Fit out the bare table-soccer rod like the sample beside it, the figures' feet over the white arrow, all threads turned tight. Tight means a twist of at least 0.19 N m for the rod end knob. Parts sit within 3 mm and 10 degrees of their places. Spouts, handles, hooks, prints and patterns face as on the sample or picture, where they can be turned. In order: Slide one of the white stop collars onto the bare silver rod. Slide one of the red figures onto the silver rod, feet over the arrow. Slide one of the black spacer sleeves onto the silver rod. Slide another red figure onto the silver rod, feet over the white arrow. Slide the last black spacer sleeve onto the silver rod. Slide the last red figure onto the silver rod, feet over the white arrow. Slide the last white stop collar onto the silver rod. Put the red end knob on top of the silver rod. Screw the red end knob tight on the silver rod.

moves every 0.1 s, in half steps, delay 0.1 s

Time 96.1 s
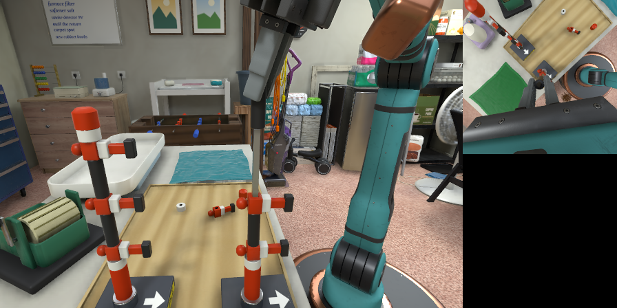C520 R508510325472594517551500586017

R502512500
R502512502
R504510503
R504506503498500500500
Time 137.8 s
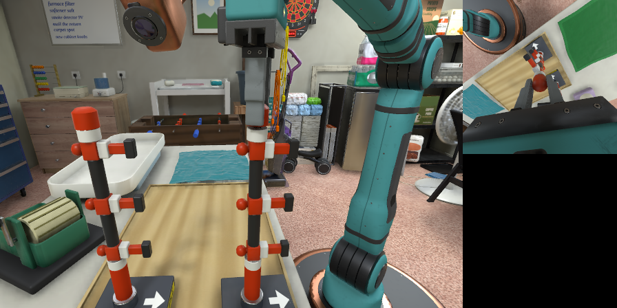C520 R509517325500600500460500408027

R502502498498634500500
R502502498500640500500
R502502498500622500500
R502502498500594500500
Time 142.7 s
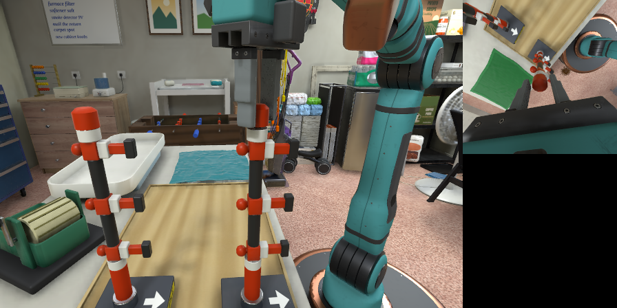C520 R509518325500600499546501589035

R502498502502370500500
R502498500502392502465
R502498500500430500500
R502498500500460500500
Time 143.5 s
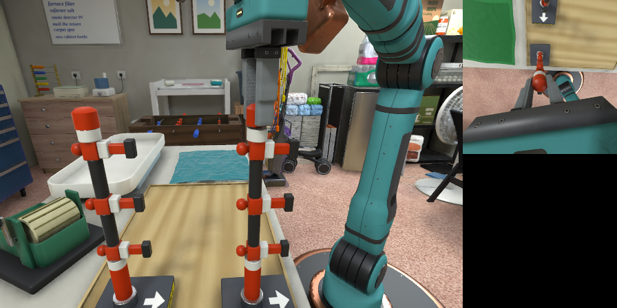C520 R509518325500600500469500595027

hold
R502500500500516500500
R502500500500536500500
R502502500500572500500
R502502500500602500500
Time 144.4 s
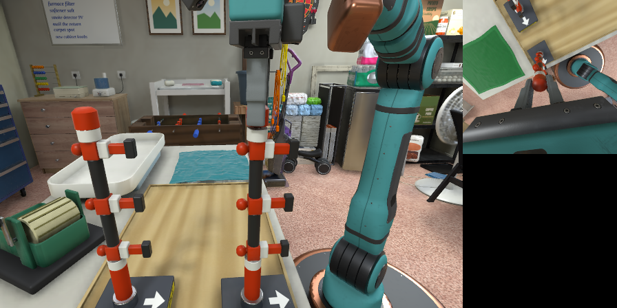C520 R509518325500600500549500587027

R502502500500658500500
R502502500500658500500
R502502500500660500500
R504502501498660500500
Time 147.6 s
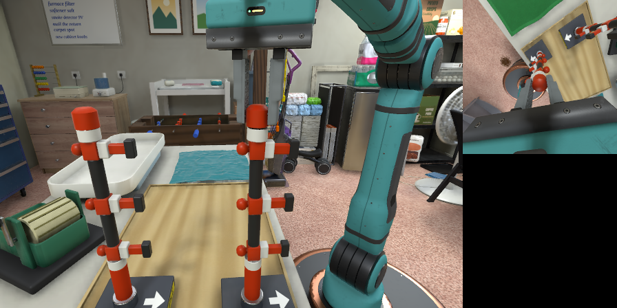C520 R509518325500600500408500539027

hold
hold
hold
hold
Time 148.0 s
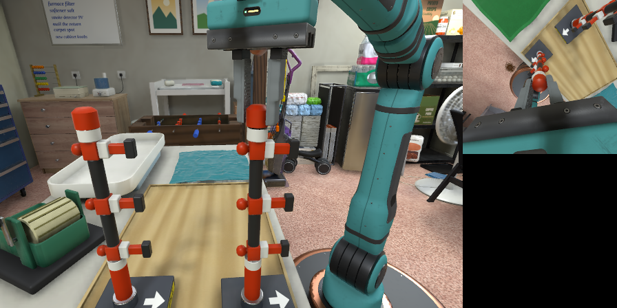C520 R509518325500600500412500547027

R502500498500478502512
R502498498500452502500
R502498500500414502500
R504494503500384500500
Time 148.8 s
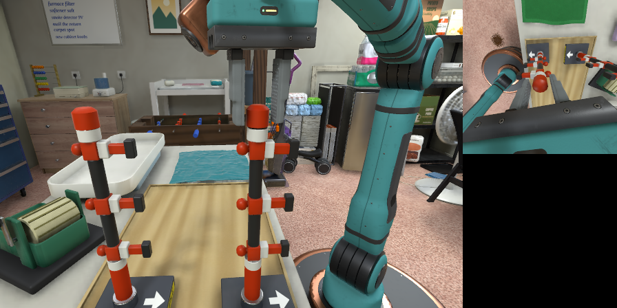C520 R509518325500600500413500451039

R502498502500350502500
R502498500500350500500
R502498500500350500500
R502498500500350500500
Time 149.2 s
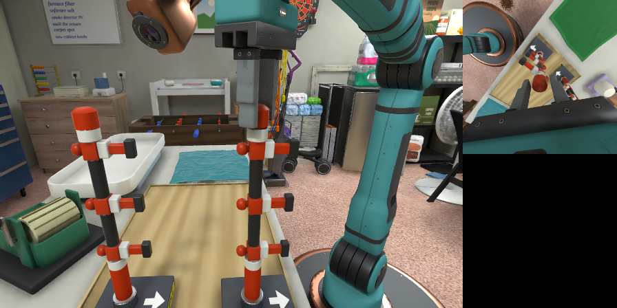C520 R509518325500600500464500407039

R502498502500350502500
R504498503500350502500
R504498503500350500500
R502498502500348500500
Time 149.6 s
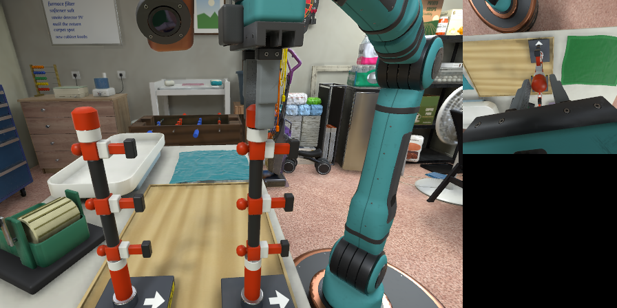C520 R509518325499600500549501413039

R502498502500348500500
R502498502500350500500
R502496502500350500500
R502496502500350500500
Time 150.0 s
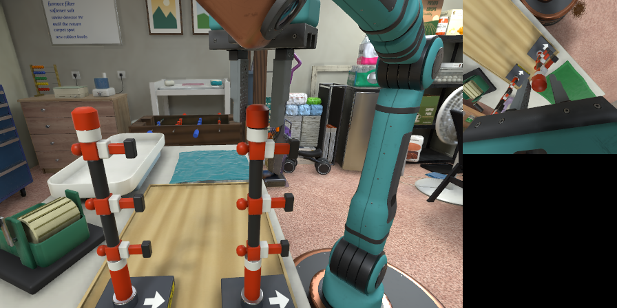C520 R509518325499600500596501473039

R502498502500350498500
R502498502500350498500
R502498502500350500500
R502498500500350500500
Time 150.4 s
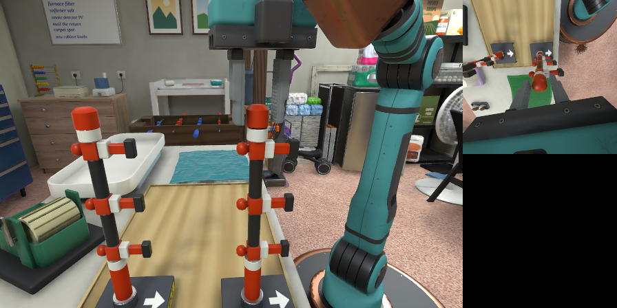C520 R509518325500600500587501549039

R502498500500350500500
R502498500502350500496
R502498502502350500500
R502498502502352500500
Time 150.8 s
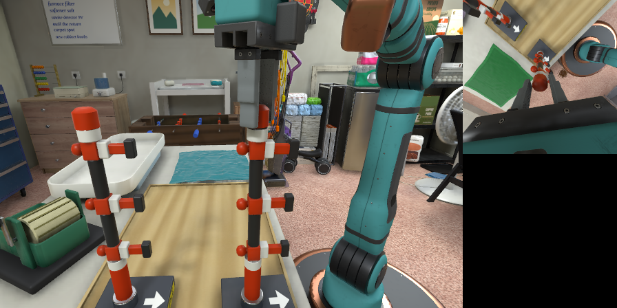C520 R509518325500600500537500593035

R504498503500368500500
R502498502500392500465
R502498500500430500500
hold
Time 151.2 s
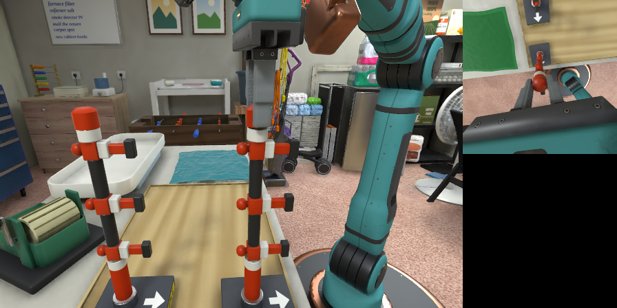C520 R509518325500600500474500596027

R502498500500484500500
hold
hold
hold
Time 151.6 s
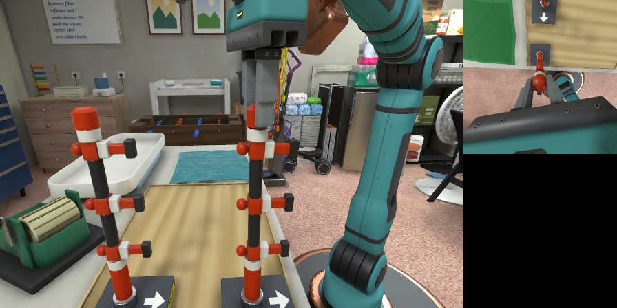C520 R509518325500600500469500595027

hold
R502498500500516500500
R502498500500534500500
R502500500500570500500
R502500500500602500500
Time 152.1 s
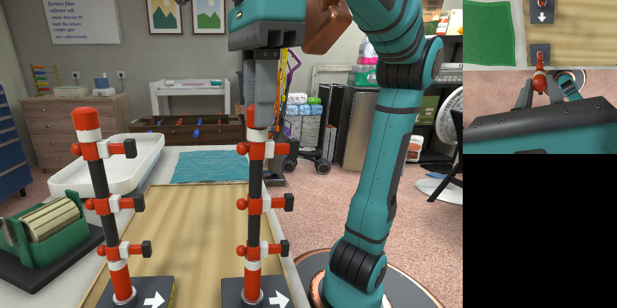C520 R509518325500600500483500598027

R502500500500628500500
R502500500500644500500
R502500500500652500500
R502500500500656500500
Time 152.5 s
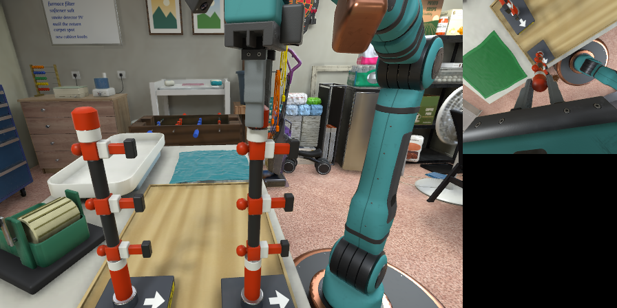C520 R509518325500600500550500587027

R502500500500658500500
R502500500500658500500
R502500500500658500500
R502500500500656500500
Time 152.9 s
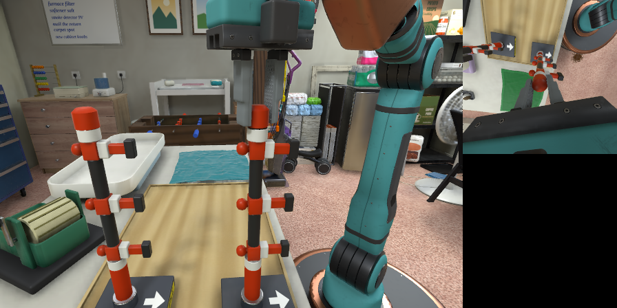C520 R509518325500600500599500513027

R502500500500656500500
R502500500498656500500
R502500500498658500500
R504502501498658500500
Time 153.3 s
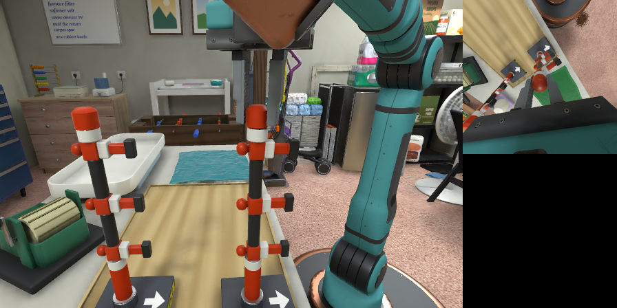C520 R508518325500600500577500436027

R504502501498658500500
R504502501498658500500
R504502501498658500500
R504502501498658502500
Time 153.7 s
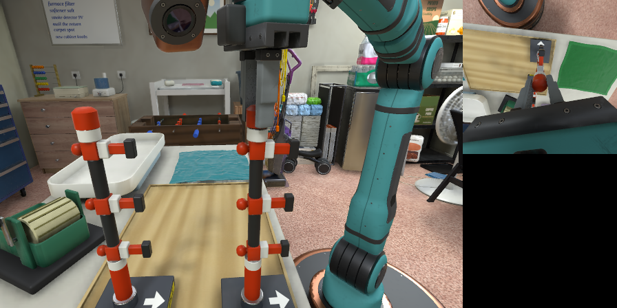C520 R508518325500600500506500400027

R504502501498658502500
R504502499498656502500
R502502498498656502500
R502502498498656502500
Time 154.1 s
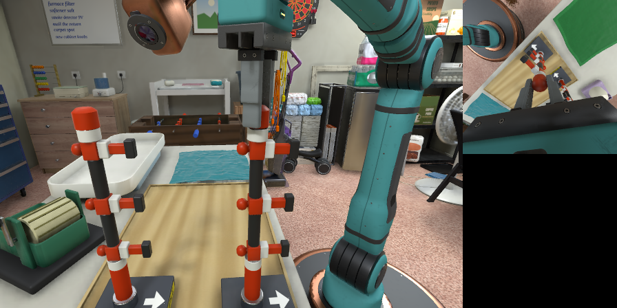C520 R509518325500600500431500427027

R502502498500658502500
R502502498500658502500
R502502498500654502500
R502502498500644502500
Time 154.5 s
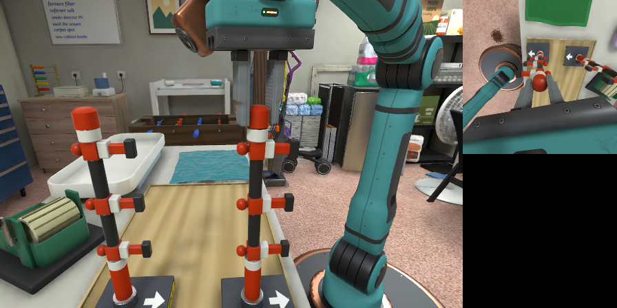C520 R509518325501600500400501490027

R502502500500618502500
R502502500500588502500
R502502500500554502500
hold
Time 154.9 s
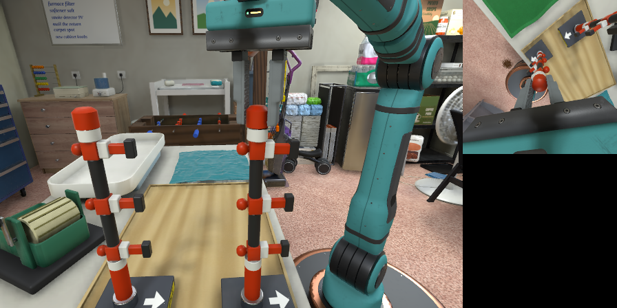C520 R509518325500600500411501545027

hold
hold
hold
hold
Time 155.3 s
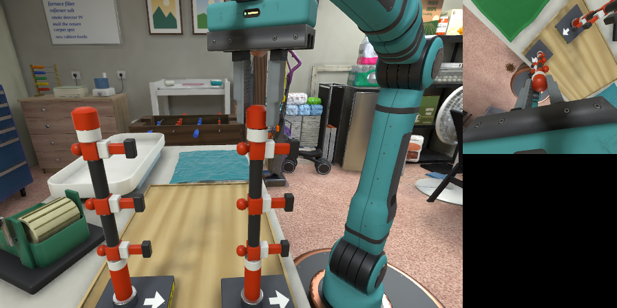C520 R509518325500600499412501548027

R502498498502476502512
R502496498502450502500
R502496500502412502500
R502494502500384500500
R502496502500364500500
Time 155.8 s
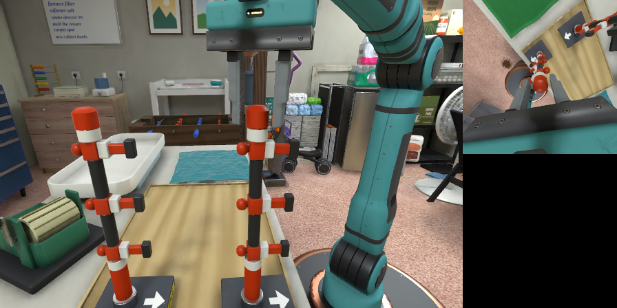C520 R509518325500600500403500523039

R502498502500354500500
R502498502500350502500
R504498503500350502500
R504496503500350500500
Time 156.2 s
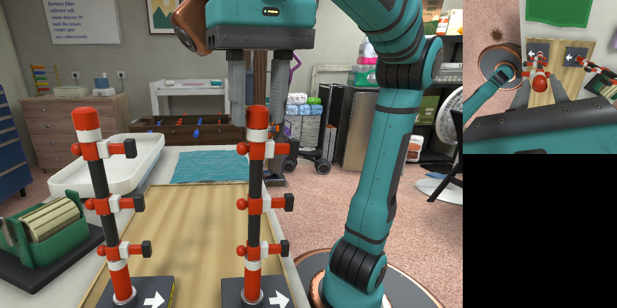C520 R509518325500600500413500451039

R502498500500350500500
R502498500500350500500
R502498500500350500500
R502498502500350500500
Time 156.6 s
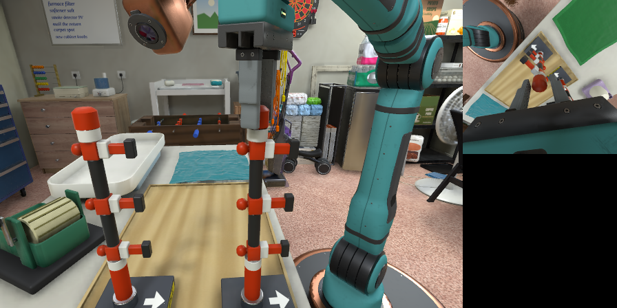C520 R509518325500600500473500404039

R502498502500350500500
R502498502498350500500
R502498502498350500500
R502496502498350500500
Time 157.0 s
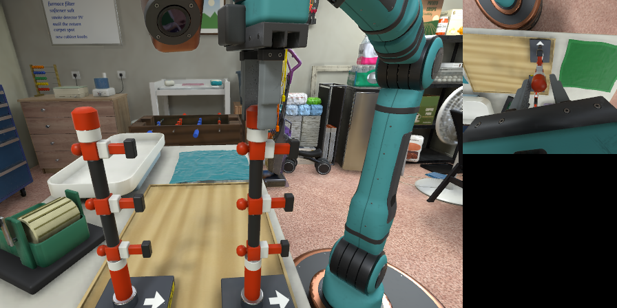C520 R509518325500600500549500413039

R502496502500348500500
R502498502500348500500
R502498502500350500500
R502498502500350500500
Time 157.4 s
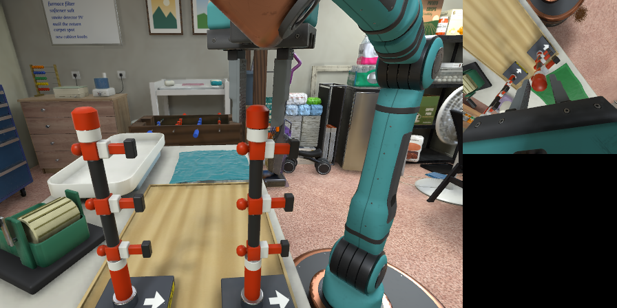C520 R509518325499600500598500483039

R502498502500350500500
R502498500502350500500
R502498500502350500500
R502498500502350500500
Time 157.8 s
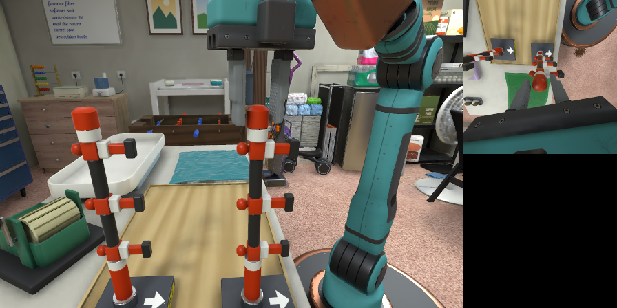C520 R509518325499600500587501549039

R502498502500350500496
R504498503500350500500
R504498503500352500500
R504498503502370500500
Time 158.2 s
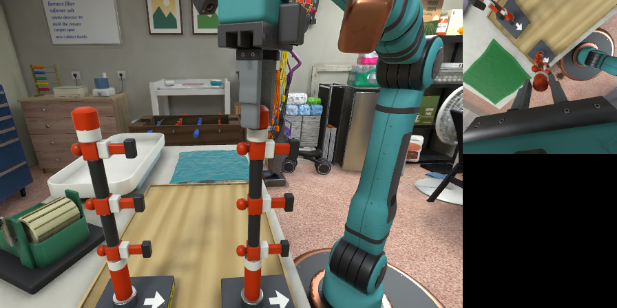C520 R509518325499600499518501598035

R502498502502392500465
R502498502502430500500
R502498500502460500500
hold
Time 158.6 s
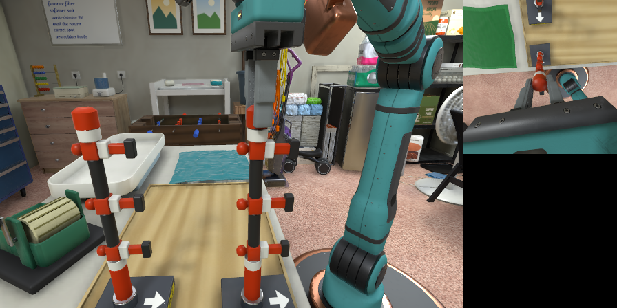C520 R509518325500600499474501596027

hold
hold
hold
hold
R502498500502516500500
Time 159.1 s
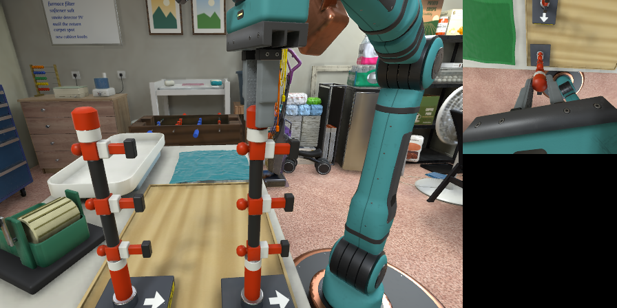C520 R509518325500600499469501595027

R500500500502534500500
R500502502500570500500
R500502502500602500500
R502502502500630500500
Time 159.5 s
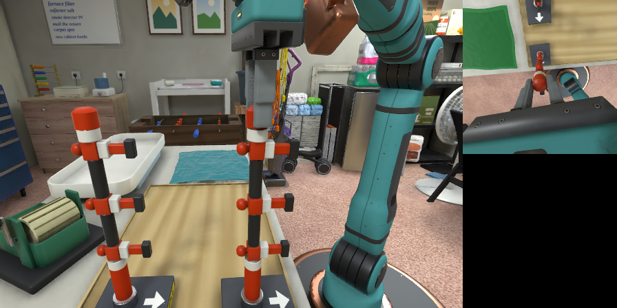C520 R509518325500600499504501600027

R500502500500646500500
R502502500500652500500
R502502500500656498500
R502502500500658498500
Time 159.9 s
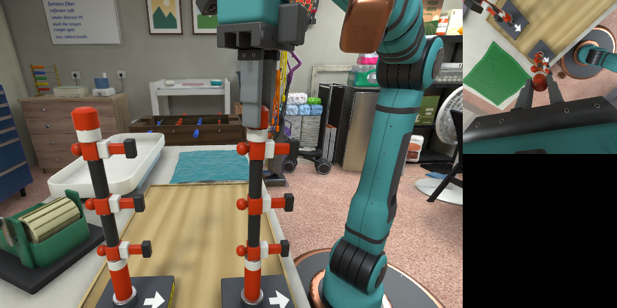C520 R509518325499600500573501568027

R502502500500658498500
R502502500500658500500
R502502500498658500500
R502502500498658500500
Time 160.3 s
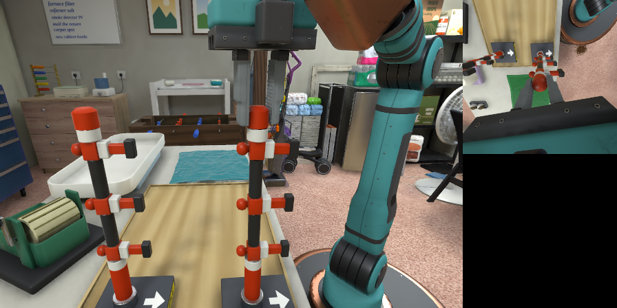C520 R509518325499600500600501503027

R502502500498660500500
R502502500498660500500
R502502500498660500500
R502502500498658500500
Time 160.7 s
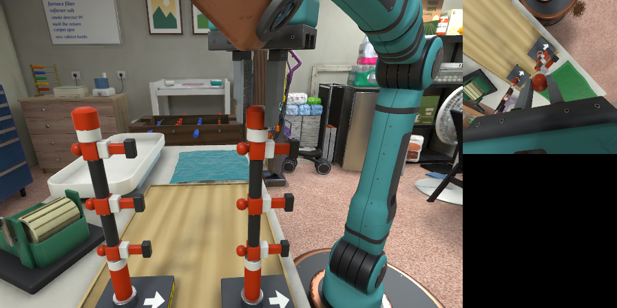C520 R508518325500600501570501429027

R502502500498658500500
R504502501498658502500
R504502501498658502500
R504502501498658502500
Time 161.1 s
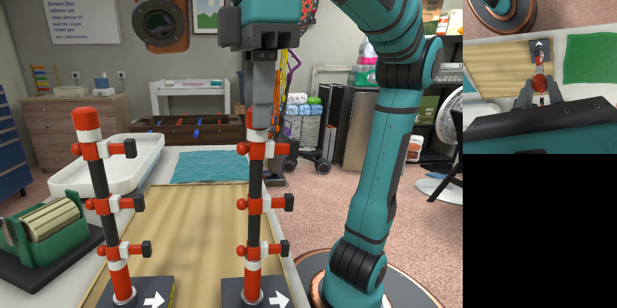C520 R508518325500600501486501401027

R502502500498660502500
R502502500498660502500
R502502498500660502500
R502502498500658502500
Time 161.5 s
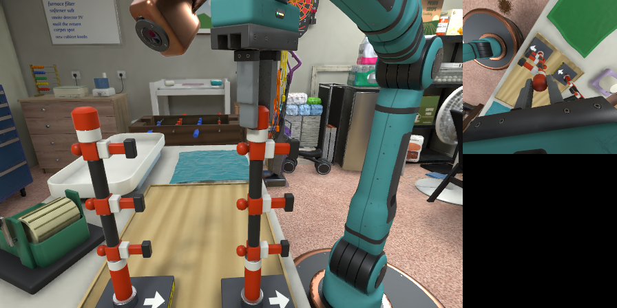C520 R508518325501600500424501435027

R502502498500658502500
R502502498500654502500
R502502498500646502500
R502502498500620502500
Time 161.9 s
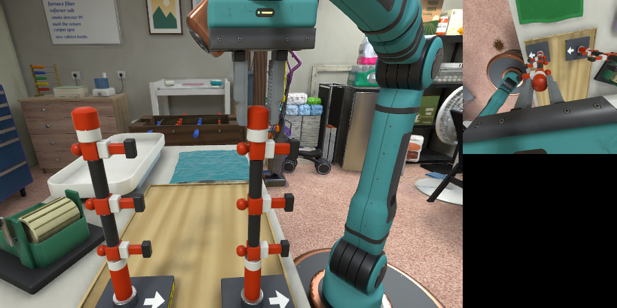C520 R509518325501600500402501517027

R502502500500590502500
R502502500500556502500
hold
hold
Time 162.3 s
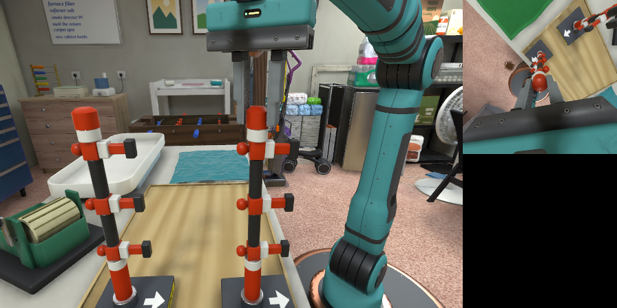C520 R509518325501600499411501547027

hold
hold
hold
R500500498502478502512
R500498498502450502500
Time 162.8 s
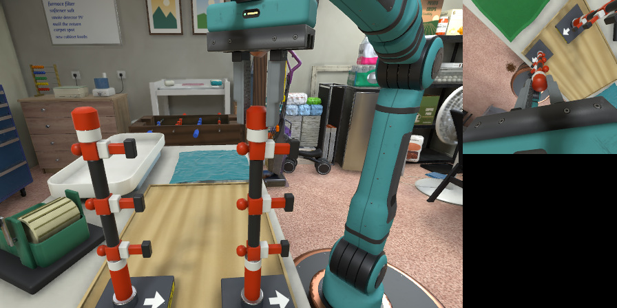C520 R509518325501600499411501546036

R502498500502414502500
R502496502500384502500
R504496503500366502500
R502496502500356500500
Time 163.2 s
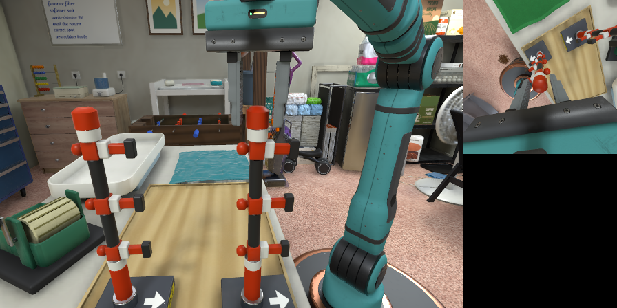C520 R509518325500600500400500506039

R502496502500352500500
R502498502500352500500
R502498502500352500500
R504498503500352502500
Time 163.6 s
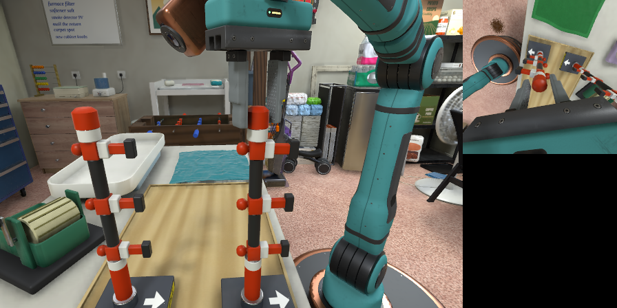C520 R508518325500600500423500436039

R502498502500350502500
R502498502500350500500
R502498502500350500500
R502498500500352500500
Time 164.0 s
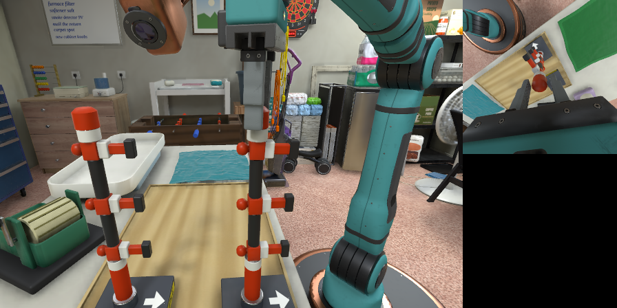C520 R508518325500600501500501400039

R502498500498352500500
R504496503500352500500
R502498502500350500500
R502498502500350500500
